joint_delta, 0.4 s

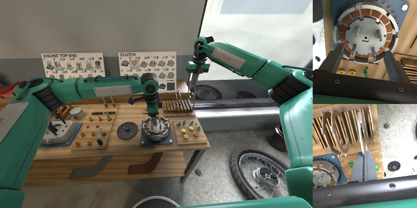R joints 99 38 -85 76 -86 102 40, 694 -274 226, 0 0 -100, -2 -100 0, 1. L joints 95 19 -91 103 94 -84 -6, 519 -23 123, 1 -9 -100, 100 0 1, 72. Torso joints 554. Base. Camera 141 -7 545, 76 -5 -65, -7 -100 0

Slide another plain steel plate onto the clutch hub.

R535536515549597480537499 L484583569552528563467500 B500500500
